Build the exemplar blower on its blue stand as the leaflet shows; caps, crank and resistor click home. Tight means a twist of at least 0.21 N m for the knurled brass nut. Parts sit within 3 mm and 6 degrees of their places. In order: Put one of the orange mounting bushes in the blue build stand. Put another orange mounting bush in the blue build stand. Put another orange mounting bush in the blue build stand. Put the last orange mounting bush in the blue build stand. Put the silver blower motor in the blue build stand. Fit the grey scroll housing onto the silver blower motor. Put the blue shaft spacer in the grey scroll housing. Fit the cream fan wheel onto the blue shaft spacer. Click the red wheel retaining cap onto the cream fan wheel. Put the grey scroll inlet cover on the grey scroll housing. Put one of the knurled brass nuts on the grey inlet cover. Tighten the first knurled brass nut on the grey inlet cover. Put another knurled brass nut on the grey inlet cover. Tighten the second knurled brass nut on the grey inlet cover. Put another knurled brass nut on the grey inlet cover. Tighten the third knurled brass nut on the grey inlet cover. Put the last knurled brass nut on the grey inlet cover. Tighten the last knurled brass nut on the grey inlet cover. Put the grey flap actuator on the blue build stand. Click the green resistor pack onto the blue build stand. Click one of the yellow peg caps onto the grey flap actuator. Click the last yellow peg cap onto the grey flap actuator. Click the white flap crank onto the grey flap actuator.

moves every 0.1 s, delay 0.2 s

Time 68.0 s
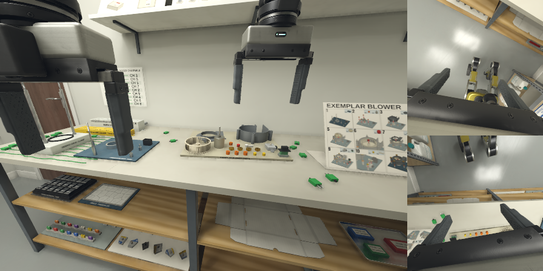C519 R533508328500600500400500502110e566477269 L460519292500600500600500498110e401485257 E501519

hold
E491502
E470508
E438517
E404527
E376535
E358540
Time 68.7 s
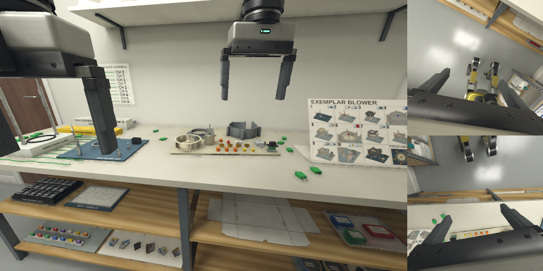C521 R523507331500600500400500492110e561477275 L454519288500600500600500509110e399485247 E495521

E351542
E356540
E374535
E402527
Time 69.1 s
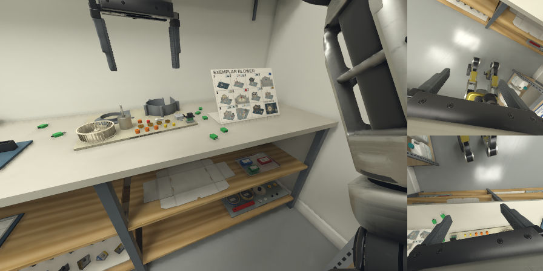C529 R472504331500600500415500447110e532474298 L431516260500600500585500553110e401482198 E468529

E438517
hold
hold
hold
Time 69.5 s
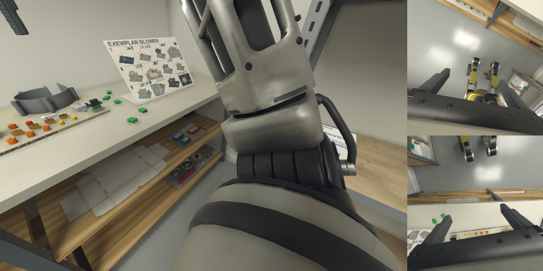C537 R423501302500600500456500410110e490470306 L424512221500600500544500590110e431478152 E436537

hold
hold
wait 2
R500498500 L500498500
R500493500e500493500 L500493500e500493500
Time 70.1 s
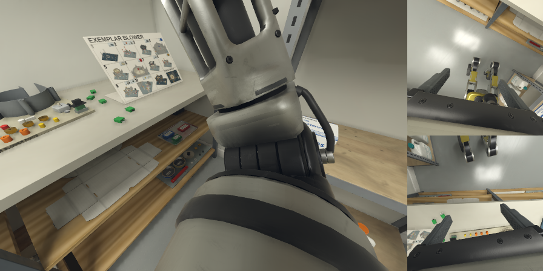C538 R419501299500600500460500409110e487470305 L425512217500600500540500592110e434478149 E434538

R500486500e500485500 L500486500e500485500
R500480500e500479500 L500480500e500480500
R500476500e499479499 L500476500e500478501
R500473500e498479498 L500473500e501477501
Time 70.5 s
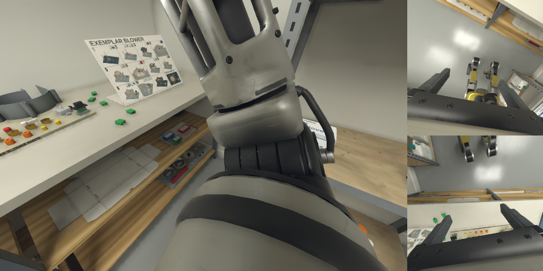C538 R419500299500600500460500409110e487471305 L425512217500600500540500592110e434479149 E434538

R500476500e499479499 L500476500e500478501
R500479500e500479500 L500479500e500479500
R500480500e500479500 L500480500e500479500
R500479500e500479500 L500479500e500479500
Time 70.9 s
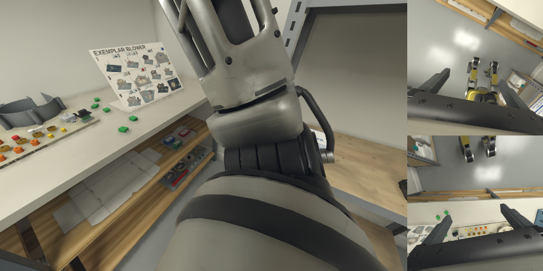C538 R419499299500600500460500409110e486470304 L425510217500600500540500592110e434477150 E434538

R500480500e500479500 L500480500e500479500
R500480500e500479500 L500480500e500480500
R500479500e500480500 L500479500e500480500
R500479500e500480500 L500479500e500480500
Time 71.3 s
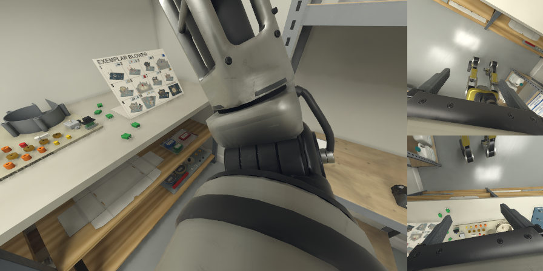C538 R419499299500600500460500409110e486471304 L425510217500600500540500592110e434479149 E434538

R500480500e500480500 L500480500e500480500
R500481500e500480501 L500481500e500480500
R500481500e500479501 L500481500e500480499
R500480500e500479500 L500480500e500479500
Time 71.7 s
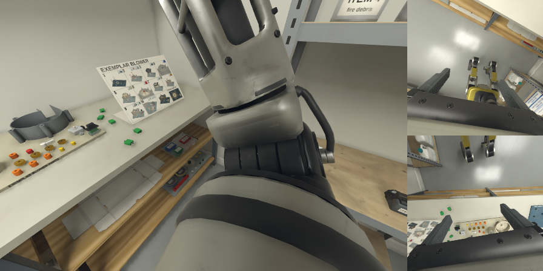C538 R419499299500600500460500409110e486471304 L425510217500600500540500592110e434479150 E434538

R500480500e500479500 L500480500e500480500
R500483500e501479501 L500483500e499481499
R500488500e502481503 L500489500e499484498
L500495500
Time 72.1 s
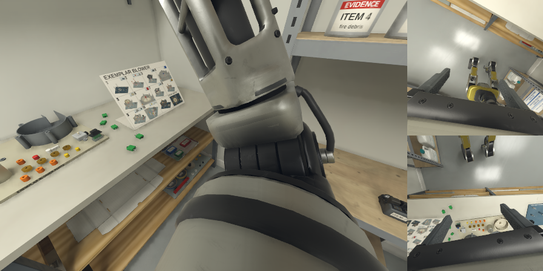C538 R419499299500600500460500408110e487471305 L425510217500600500540500592110e434479149 E434538

hold
hold
hold
L500499500
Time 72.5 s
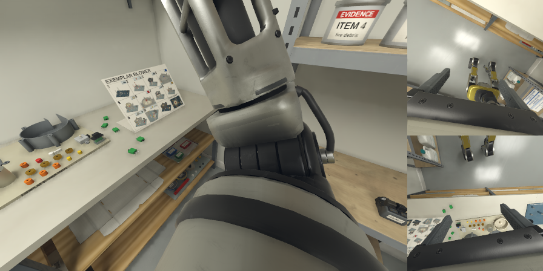C538 R419501299500600500460500409110e487470305 L425512217500600500540500592110e434478149 E434538

hold
B502500503
B505500510
B510500518
B515500526
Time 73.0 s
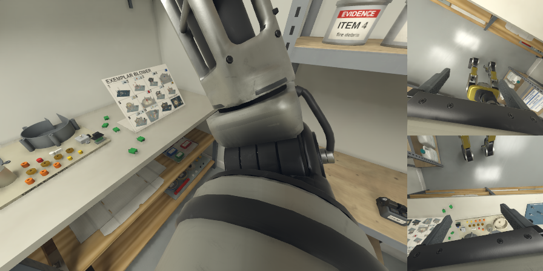C538 R419501299500600500460500408110e487470305 L425512217500600500540500592110e434478149 E434538

R499500499 B519501534
B522501541
R499500499 L500500499 B526501548
L500500499 B530501554
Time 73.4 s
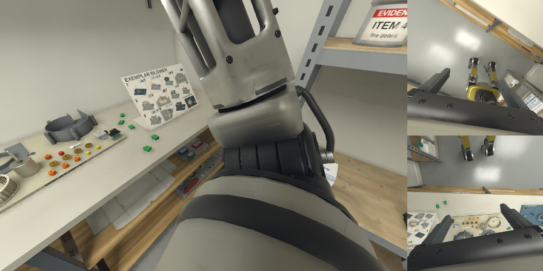C538 R419501298500600500460500408110e489470305 L425512217500600500540500592110e434478150 E434538

B533502560
B536502566
R499499499 B539503571
B541503575
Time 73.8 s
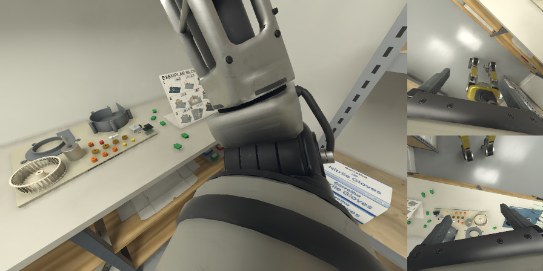C538 R419501298500600500460500408110e491470305 L425512217500600500540500592110e434478150 E434538

R499500499 B543503578
L500500499 B544503581
B545504583
B546504585
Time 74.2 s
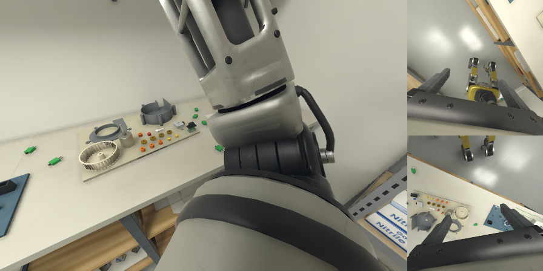C538 R419501298500600500460500408110e491470304 L425512217500600500540500592110e434478150 E434538

B547504586
B547503586
B546503584
B545503583
